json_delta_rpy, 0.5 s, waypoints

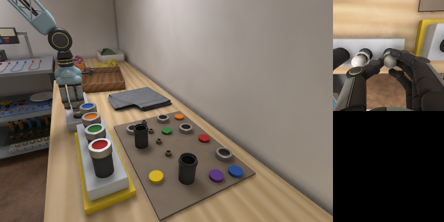R 593 -64 907, 0 0 -100, -87 -49 0, 27, tips 0 -22 176, 30 12 175, 0 28 179, -30 12 175. Camera -123 -554 1279, 88 9 -46, 11 -99 2

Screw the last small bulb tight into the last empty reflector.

{"arm": {"position": {"x": -2.5, "y": -4.4, "z": -0.1}, "rotation": {"roll": 0.1, "pitch": -0.1, "yaw": -54.5}, "grip": 0.08, "thumb": {"thumb_x": 0.0, "thumb_y": 18.1, "thumb_z": -7.3}, "index": {"index_x": 0.0, "index_y": -0.9, "index_z": -0.3}, "middle": {"middle_x": 0.0, "middle_y": -15.8, "middle_z": -4.0}, "ring": {"ring_x": 0.0, "ring_y": -0.7, "ring_z": -0.2}}}
